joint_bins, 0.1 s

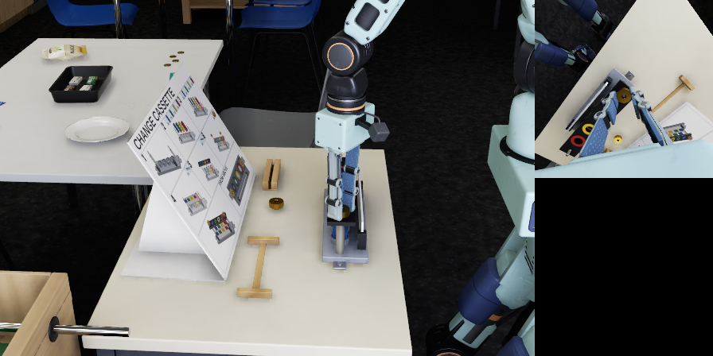R joints -37 24 -37 133 28 30 12, 374 25 915, 1 0 -100, 56 83 0, 28. Torso joints 388. Base. Camera 408 1173 1548, 8 -89 -45, -100 -8 -2

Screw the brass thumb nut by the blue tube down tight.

120 131 119 128 137 131 163 36 128 128 128 128
